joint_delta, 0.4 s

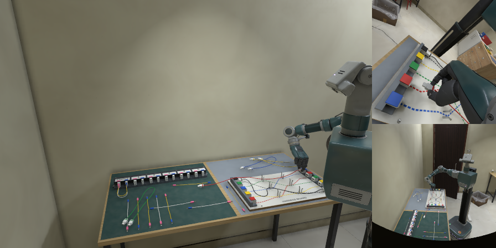R joints 89 97 -111 96 115 -98 -139, 243 -459 78, -3 4 -100, -70 71 5, 3, tips 15 34 124, 16 58 125, 7 45 63, -10 43 56, -22 41 51. Torso joints 696. Base. Camera 89 929 745, 55 -78 -29, -82 -57 -2

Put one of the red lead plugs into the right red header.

R462478465469498560457497t502516494i503483493r500500500l501499501 B500500500
